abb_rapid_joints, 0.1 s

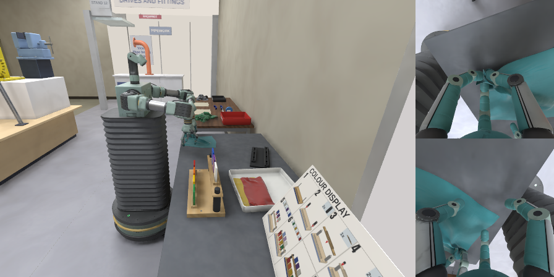R joints 88 26 -107 118 -127 90 76, 395 -79 29, 0 0 -100, -99 15 0, 82, tips 0 -49 146, 42 25 147, -43 25 147. L joints 81 29 -100 116 -133 96 74, 408 98 15, 0 0 -100, 97 25 0, 3, tips 0 9 145, 6 -5 144, -9 -6 144. Torso joints 340. Base. Camera 481 -1482 617, 4 93 -37, 100 -4 1
T_ROB_R: MoveAbsJ [87.8,25.7,-106.8,118.1,-126.8,89.5,76.3], vmax, fine, tool0;
T_ROB_R: g_MoveTo 82.4;
T_ROB_R: Set_thumb [0.0,-49.4,146.4];
T_ROB_R: Set_index [42.4,24.6,146.7];
T_ROB_R: Set_middle [-42.5,24.6,146.5];
T_ROB_L: MoveAbsJ [80.7,29.5,-100.1,115.9,-133.2,96.3,73.9], vmax, fine, tool0;
T_ROB_L: g_MoveTo 3.1;
T_ROB_L: Set_thumb [0.0,9.4,145.3];
T_ROB_L: Set_index [6.5,-5.2,143.9];
T_ROB_L: Set_middle [-9.4,-5.5,143.8];
Set_torso [340.1];
Set_base [0.0,0.0,0.0];

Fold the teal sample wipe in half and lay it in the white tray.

T_ROB_R: MoveAbsJ [87.7,25.6,-106.9,118.0,-126.9,89.4,76.1], vmax, fine, tool0;
T_ROB_R: g_MoveTo 82.9;
T_ROB_R: Set_thumb [0.0,-49.6,146.4];
T_ROB_R: Set_index [42.8,24.7,146.7];
T_ROB_R: Set_middle [-42.9,24.7,146.5];
T_ROB_L: MoveAbsJ [80.5,29.5,-100.2,115.7,-133.3,96.2,73.9], vmax, fine, tool0;
T_ROB_L: g_MoveTo 0.0;
T_ROB_L: Set_thumb [0.0,-1.0,139.4];
T_ROB_L: Set_index [-5.0,2.8,136.7];
T_ROB_L: Set_middle [1.3,0.9,137.0];
Set_base [0.1,-0.1,0.0];
